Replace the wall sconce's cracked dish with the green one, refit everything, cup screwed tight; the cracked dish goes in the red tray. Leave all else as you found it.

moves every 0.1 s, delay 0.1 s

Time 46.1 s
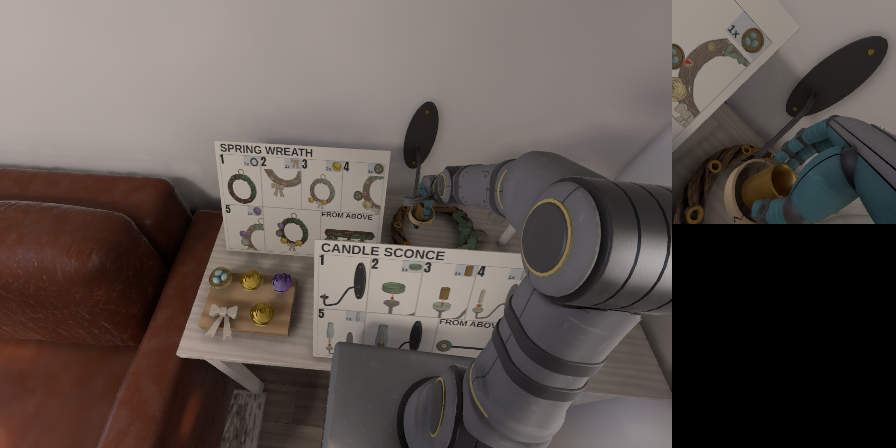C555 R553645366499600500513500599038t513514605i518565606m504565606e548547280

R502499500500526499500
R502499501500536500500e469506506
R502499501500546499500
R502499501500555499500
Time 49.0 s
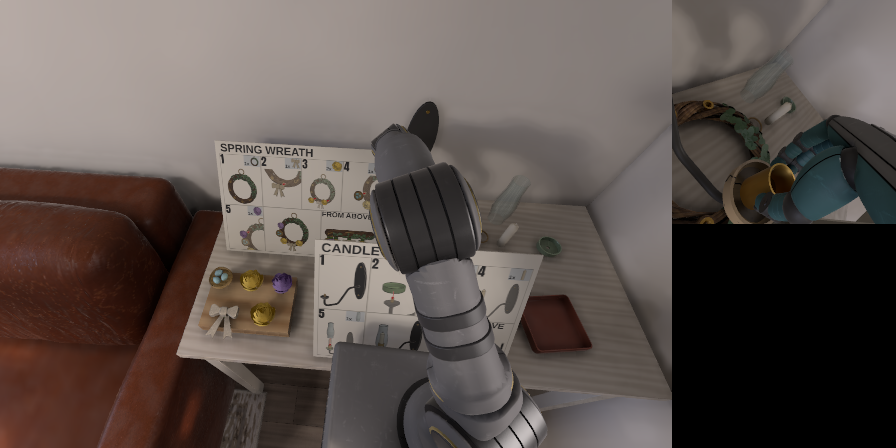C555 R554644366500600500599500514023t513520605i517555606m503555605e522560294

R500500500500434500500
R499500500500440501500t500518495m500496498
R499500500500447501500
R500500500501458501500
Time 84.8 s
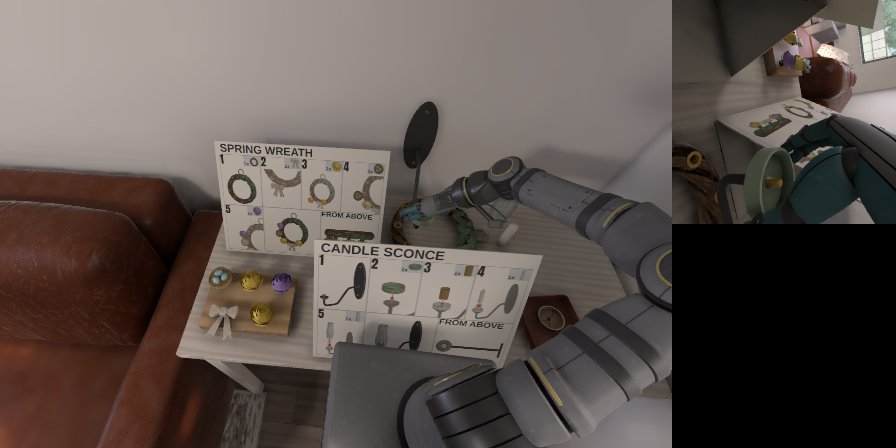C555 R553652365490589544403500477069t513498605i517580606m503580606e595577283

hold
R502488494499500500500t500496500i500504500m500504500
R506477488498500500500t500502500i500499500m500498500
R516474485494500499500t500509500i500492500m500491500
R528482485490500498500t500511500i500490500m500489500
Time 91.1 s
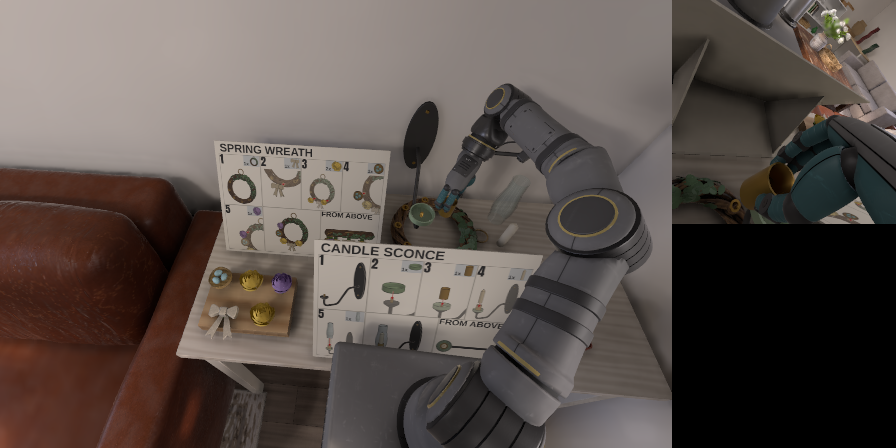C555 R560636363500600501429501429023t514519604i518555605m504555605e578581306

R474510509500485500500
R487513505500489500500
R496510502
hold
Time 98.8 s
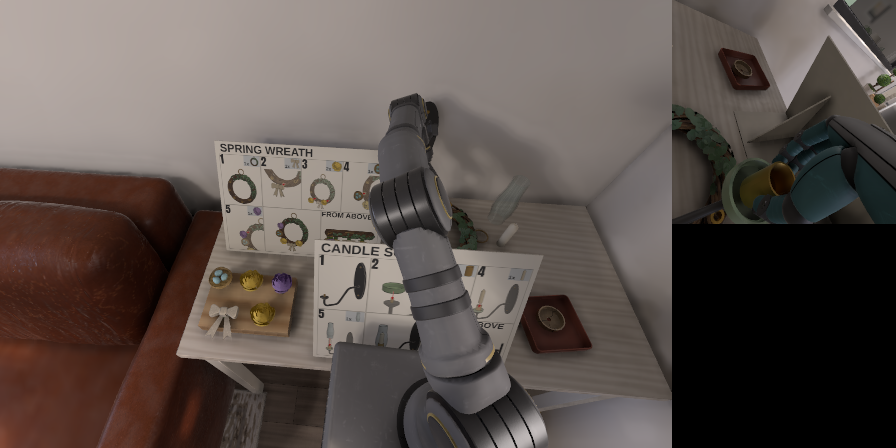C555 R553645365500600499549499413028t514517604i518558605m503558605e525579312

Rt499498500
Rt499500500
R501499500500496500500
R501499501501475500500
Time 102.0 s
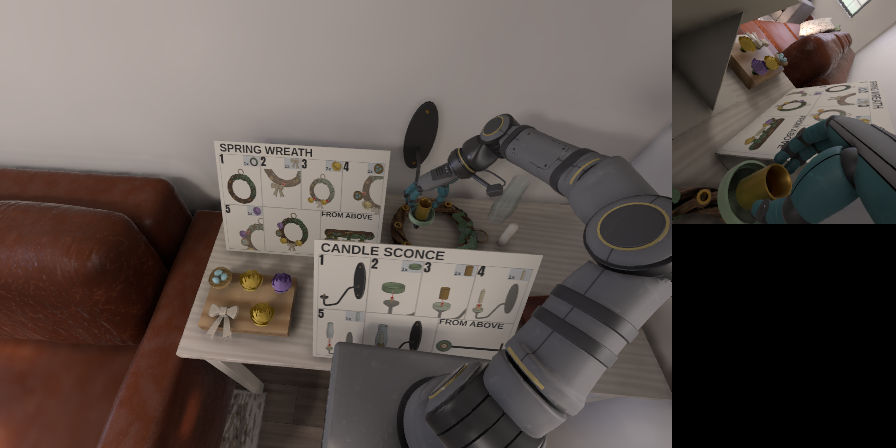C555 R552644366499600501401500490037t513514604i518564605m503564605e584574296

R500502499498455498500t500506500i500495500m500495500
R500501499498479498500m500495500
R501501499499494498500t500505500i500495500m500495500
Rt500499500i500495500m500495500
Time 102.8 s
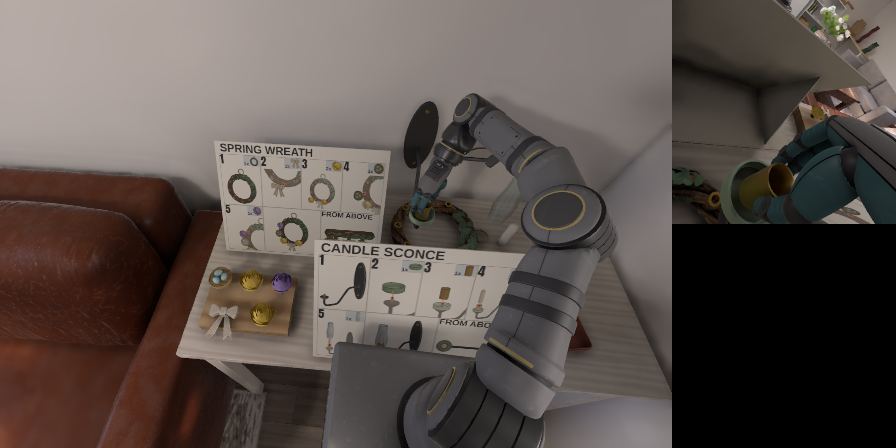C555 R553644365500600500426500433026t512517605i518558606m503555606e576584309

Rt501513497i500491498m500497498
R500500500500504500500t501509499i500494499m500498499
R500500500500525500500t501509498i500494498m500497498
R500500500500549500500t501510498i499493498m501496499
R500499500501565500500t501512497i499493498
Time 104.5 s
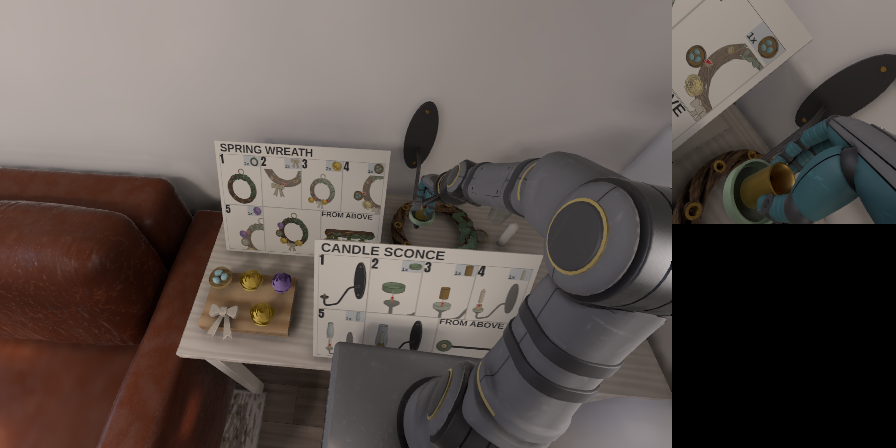C555 R553645366500600499502501600023t511520604i518556605m503555605e552548280

R500500500500522499500e466499501
R500500500500522499500
R500500500500522499500
R500500501500528500500e467505504
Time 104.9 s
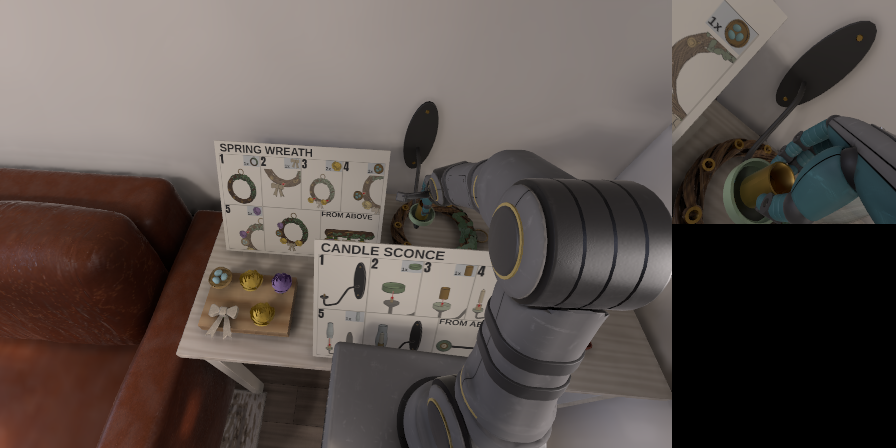C555 R553645366500600499526501597023t512520604i518556605m503555605e543547280

R500500501500537499500
R500500501500545499500
R500499501500553498500
R501499501500562499500
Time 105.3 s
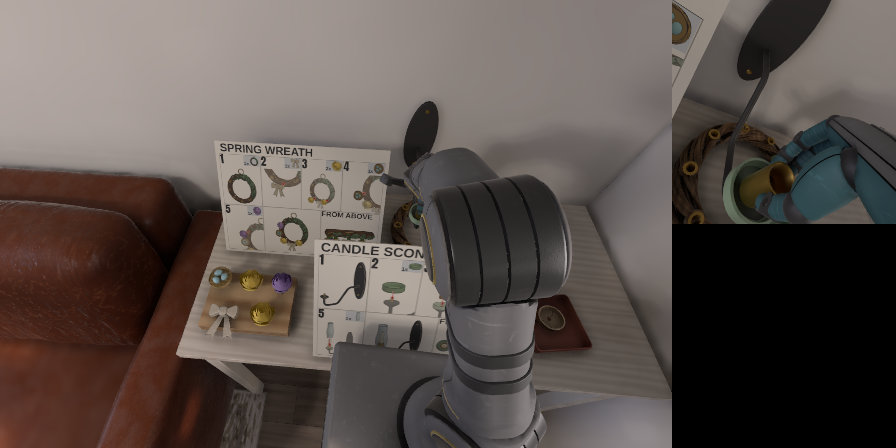C555 R553644366499600499574501567023t513520604i518556606m503554605e527552284

R501499501500568499500e468531532
R501500501500570499500
R500500500500570499500
R500500500500570499500
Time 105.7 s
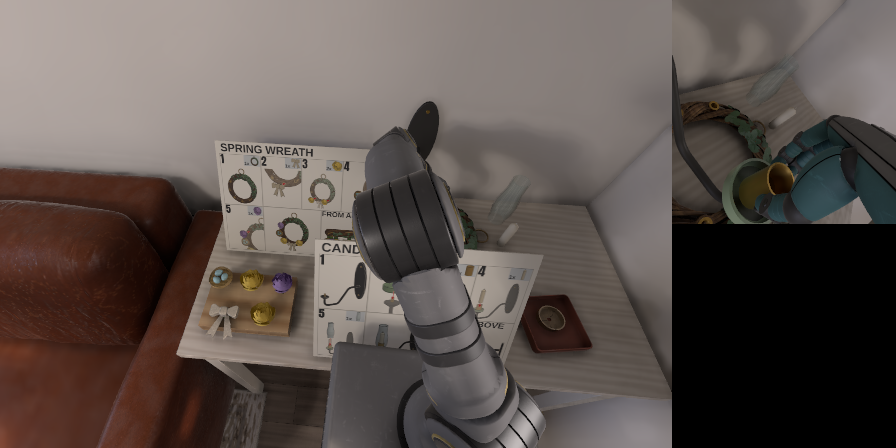C555 R554644366500600500599500487023t513519604i518556605m503554605e517564296

R500500500500570500500
R500500500500570500500
R500500500499552500500
R500500500499528500500
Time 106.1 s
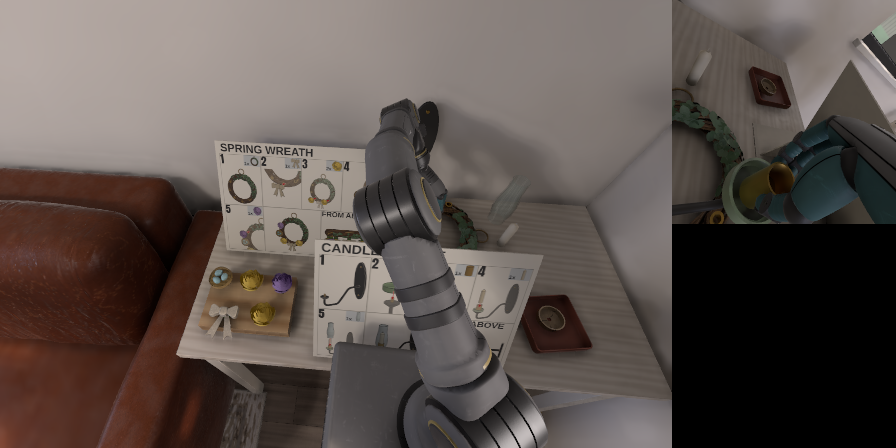C555 R554645365501600501562500421023t513520604i518556606m503554605e520576308

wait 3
Rt501511498i499493498m501497499
Rt500502500i500498500m500499500
Rt500499500i500501500m500501500
Rt500499500i500501500m500501500
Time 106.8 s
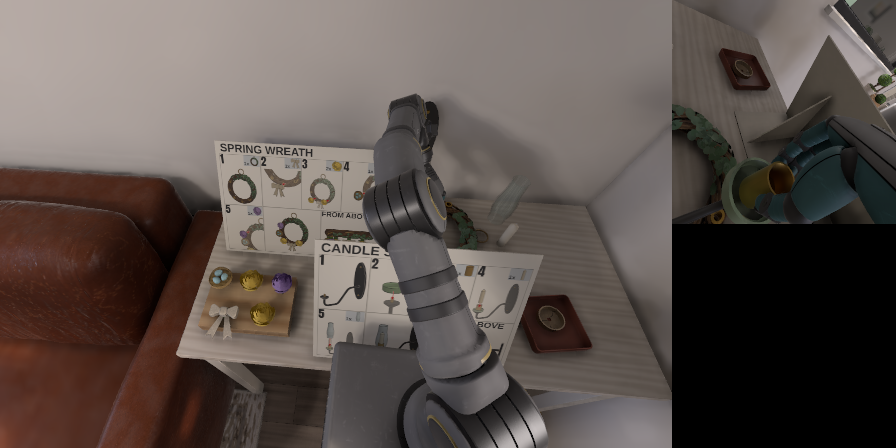C555 R553645365501600500550500413026t513518605i518558606m503556605e524580312

Rt500498500i500502500m500502500
Rt500498500i500502500m500503500
Rt500494500i500507500m500508500
Rt500497500i500506500
Ri500504500
hold
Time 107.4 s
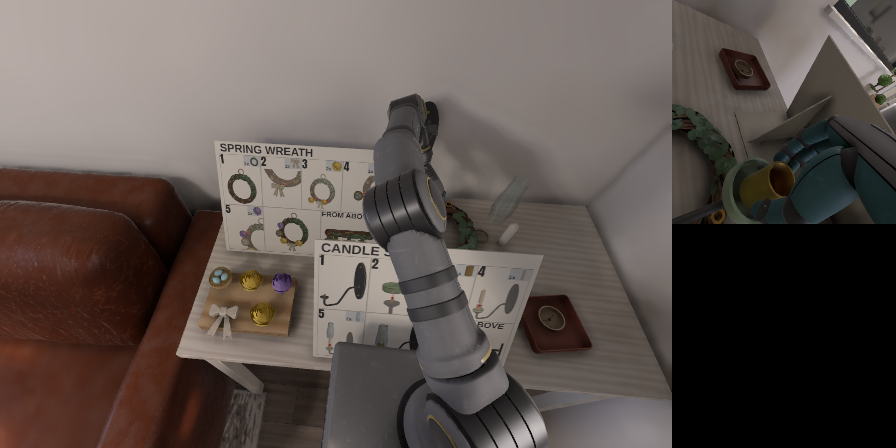C555 R553645365501600500550500413037t512514605i518564606m503563605e524580312

R501500500500493500500
R501500501500471500500
R501499501500448501500
R501498501500434500500
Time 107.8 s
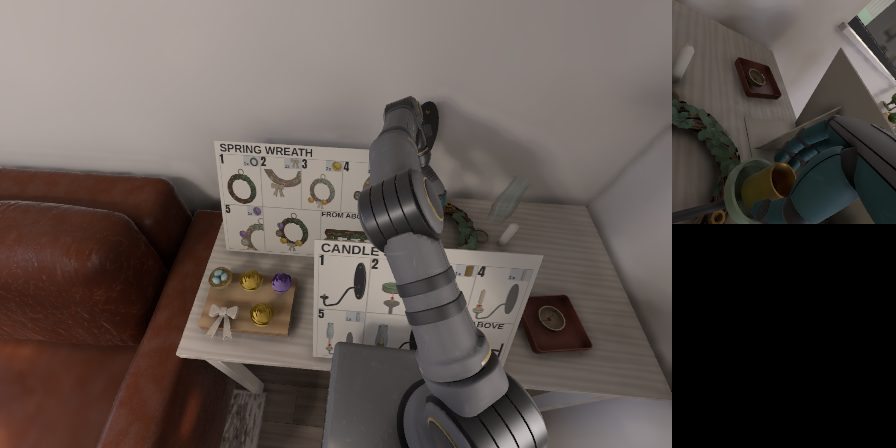C555 R553645365500600500567500425038t512514605i518565606m503564605e522578310

R501498500500430500500
R500499500500429499500
R500500500500429500500
R499500500500429500500
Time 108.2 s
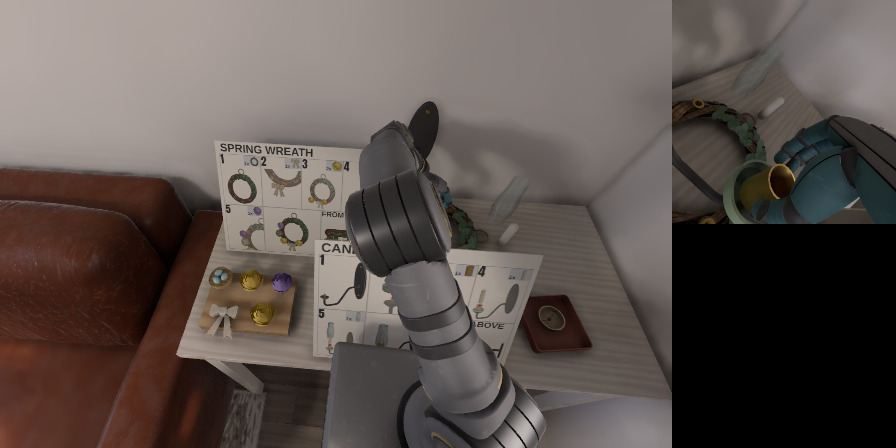C555 R554645366500600500599500515038t512514605i518565606m503564605e518560291

R499500500500431500500
R499500500500437500500
R499501500500443501500
R500500500500452501500
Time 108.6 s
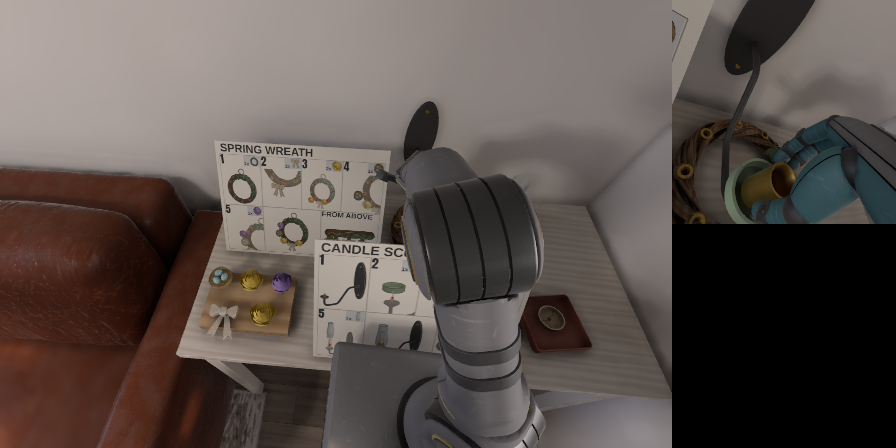C555 R553645366500600499563500577038t512514605i518565606m503564605e527551283

R501498500501464500500
R501498500501473500500
R501499500500477500500
R501499500500478501500e532499498
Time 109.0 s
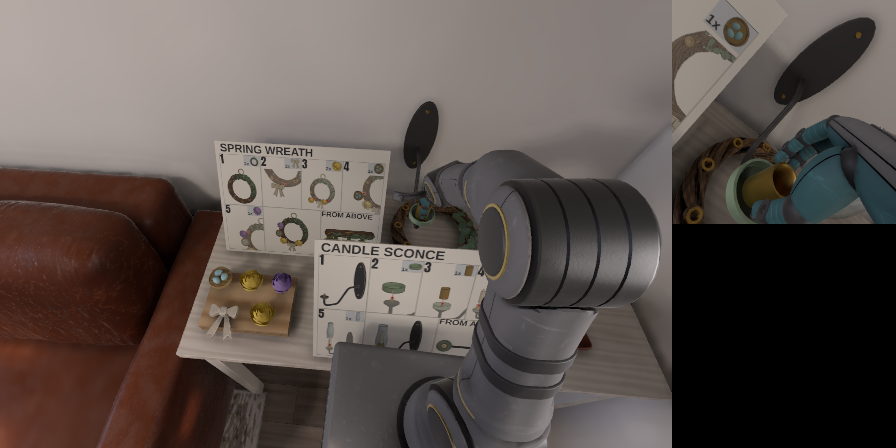C555 R553645366501600499523500597038t512514605i518565606m503564605e541548280

R501499501500478501500
R500500501500477501500
R500500500500473500500e540507499
R500499500500468500500
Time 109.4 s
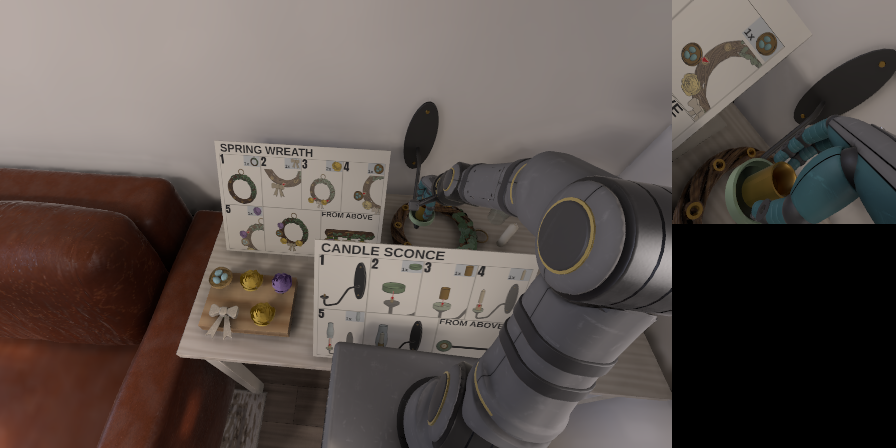C555 R553645366501600499494501600038t512514605i518565606m503564605e553548280

R500498501500464501500e541513501
R500498501500460501500
R500499500500449501500
R500500500500438501500
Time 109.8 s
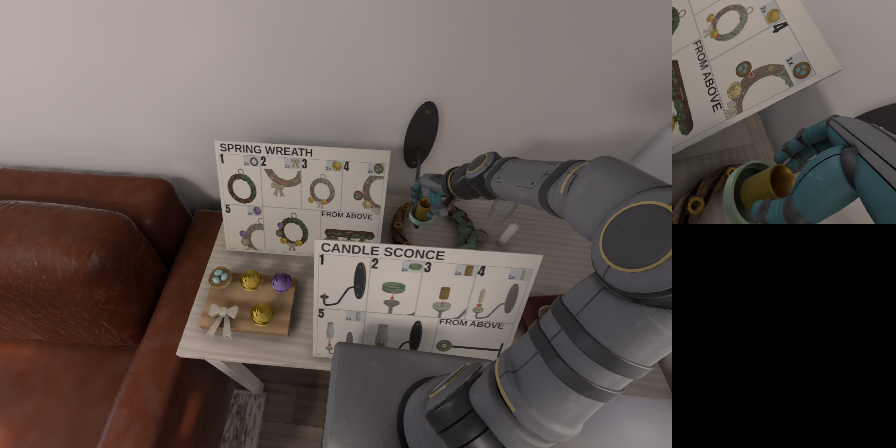C555 R552644366501600499450501586038t512514605i518565606m503564605e567552280

R502500499500432501500
R502501499500430501500
R502502499499430500500
R501503499499429499500
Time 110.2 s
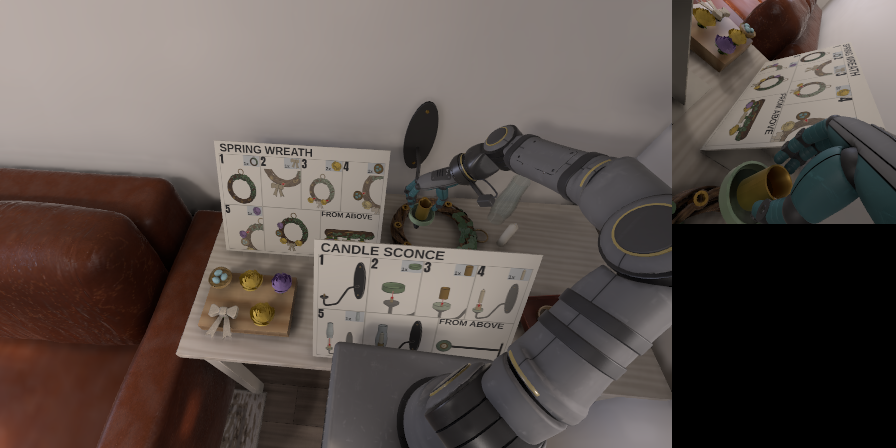C555 R552644366500600501402500518038t512514605i518565606m503564605e582566289

R502503499499429499500
R501502498499437499500t500506500i500494500m500496500
R501501499499460499500t500507500i500493500m500495500
R500501499499482498500i500493500m500494500
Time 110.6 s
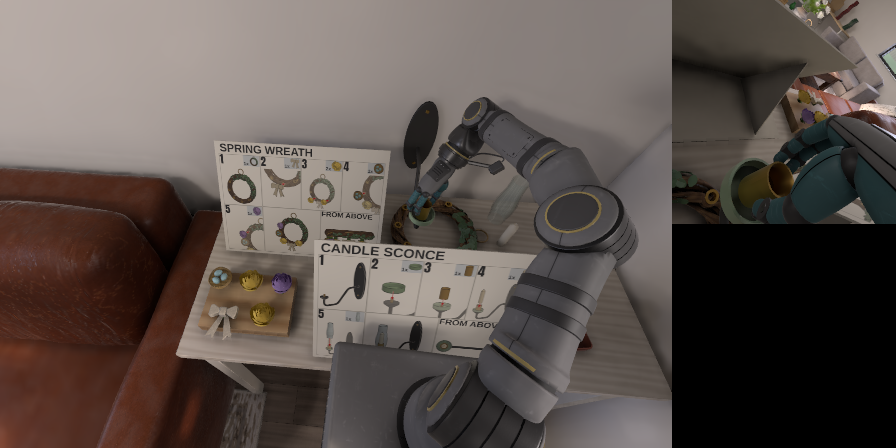C555 R553644365499600501421499439033t512517605i518562606m503563606e578581306

Rt500501500i500493500m500494500
Ri500492500m500494500
Ri500498499m500494500
Rm500494500
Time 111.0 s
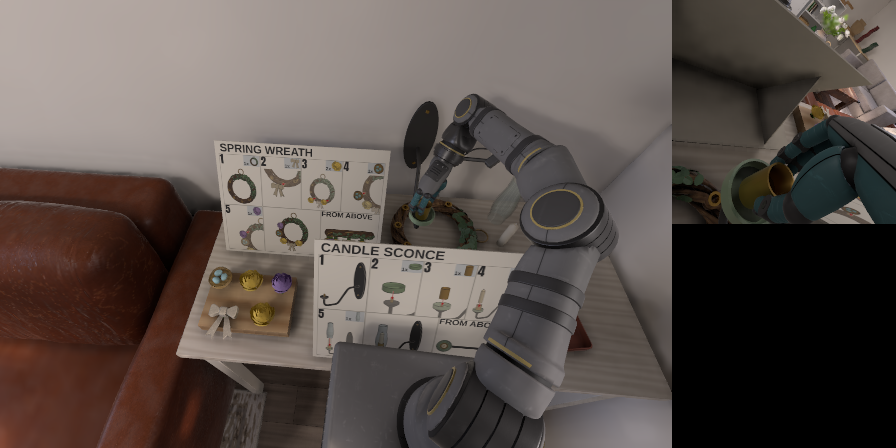C555 R553644365500600500426500433026t512517605i518556607m503556606e576583309

Rt501507499i500492498m500499499
Rt501512497i499488497m501498498
Rt501515497i499487497m501497498
R501500500500508500500t501514497
R500500501500530500500
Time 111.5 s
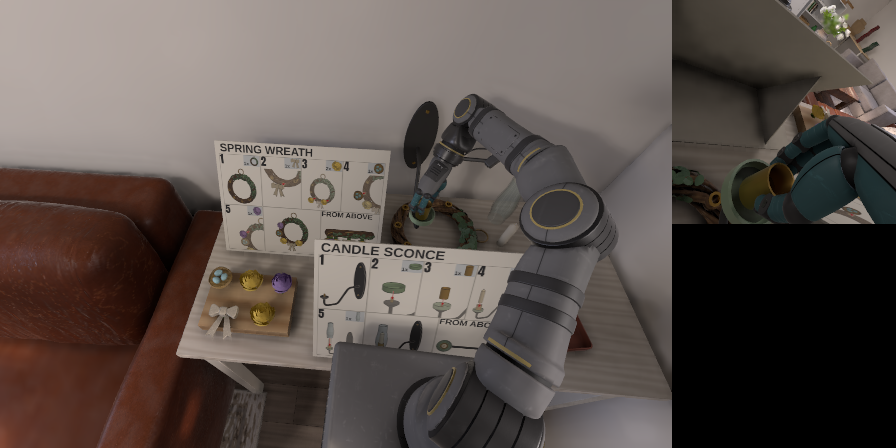C555 R553645365500600500426500433023t513519605i518555606m504555605e576583309

R500500501500552500500
R500500501500566500500t501515496i499487496m500496498
R500500501500570500500t502517496i499486496m500495498
R500499501501571500500t502518495
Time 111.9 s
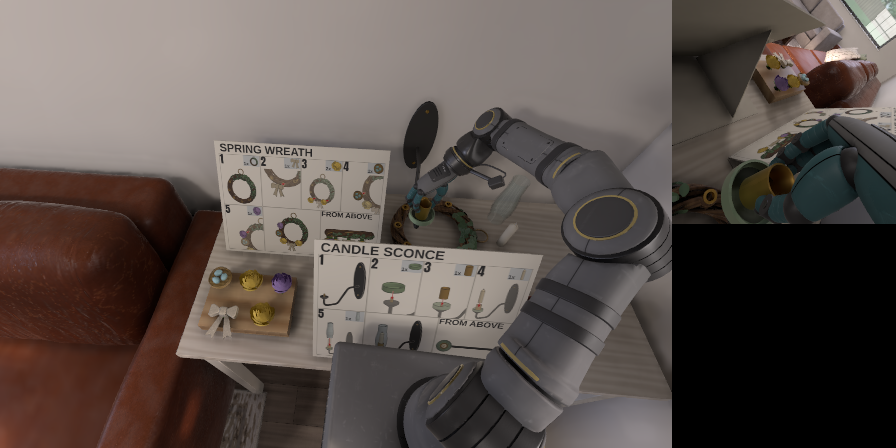C555 R552645365501600500400501491023t512519605i518554606m504554605e581575299

R500499501501571500500
R501500501501571500500
R501500501500567501500t504519495
R501500500500556500500
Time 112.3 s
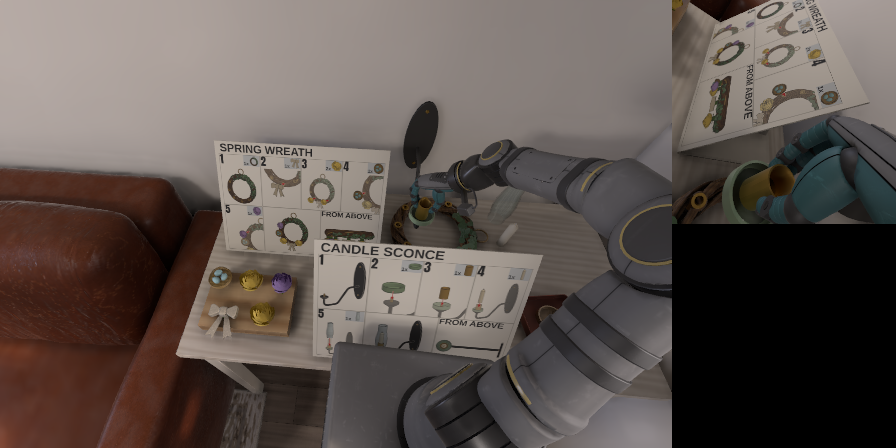C555 R552645366501600500431501572023t511519604i518553606m503554605e577559284

R501500500500545500500
R501501500500538499500
R501501500500534500500
R501500500500529500500
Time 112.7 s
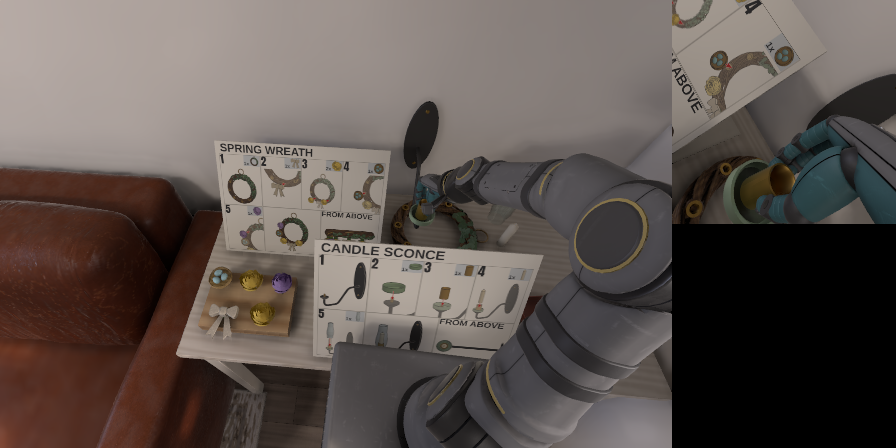C555 R553645366500600499482501598022t511519604i518554606m503554605e561550280

R500500499500524500500
R500500499500522499500e466498501
R500500499500521499500
R500500500500522499500
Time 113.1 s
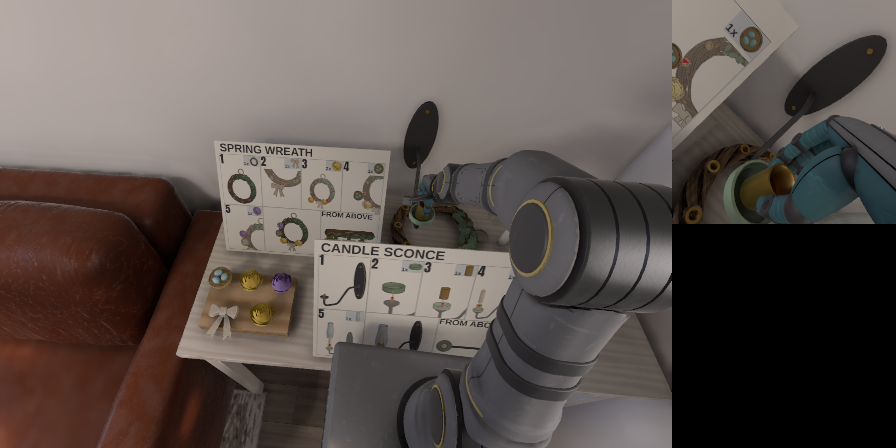C555 R553645366500600500514500599022t511519604i518554606m503555605e547547280

R500500500499522499500t505518496i499486495m500494498e469503503
R501501500499530499500
R501500500499541499500e460510507
R501500500500550499500
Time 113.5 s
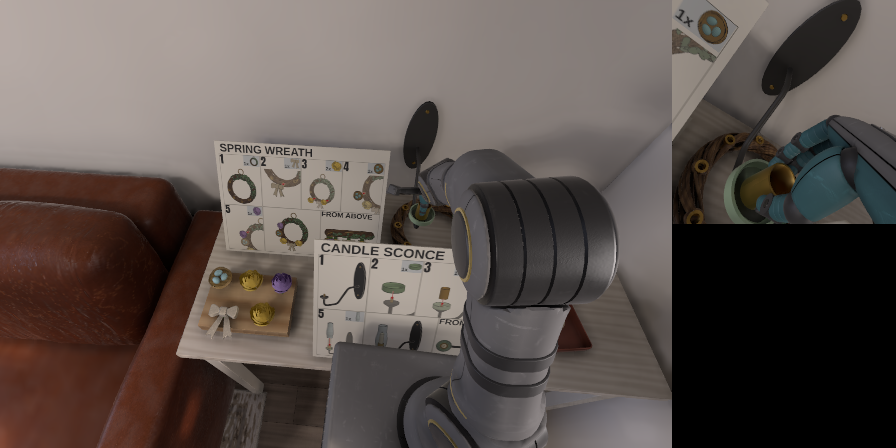C555 R553645366499600499546501589022t512519604i519554606m503555605e536548281

R501500500500559498500
R501499500500565498500
R500500500500569498500
R500500500500570499500
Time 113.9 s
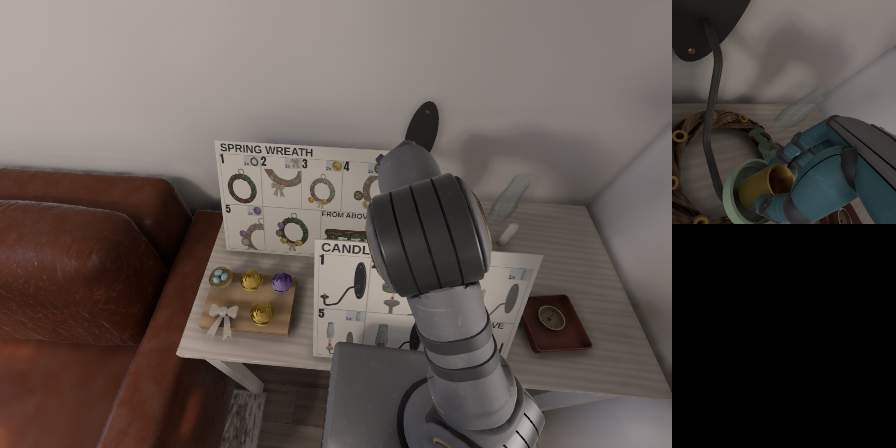C555 R554645366500600500594500533022t512519605i519554606m503554605e521555287

R500500500500571500500
R500500500499571500500
R499500499499570500500
R499500499499564500500t506518495i498486495
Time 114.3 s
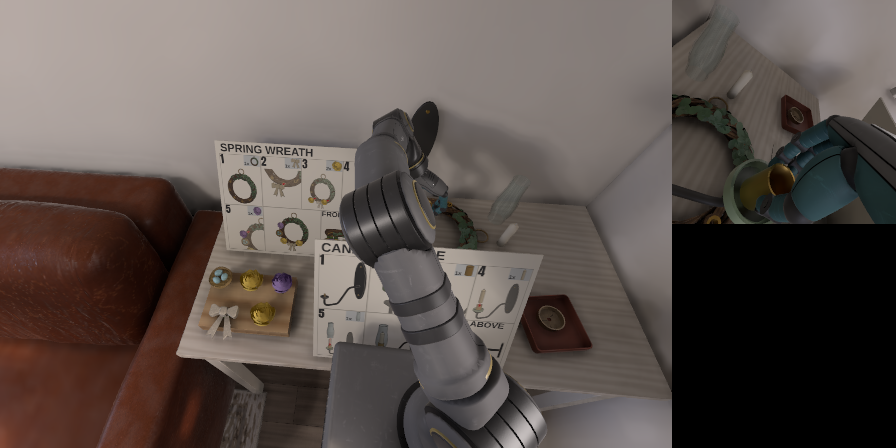C555 R554645366500600501584500446022t512519605i519554606m503554605e516570302

R499500500499542500500
R500500500499520501500
hold
hold
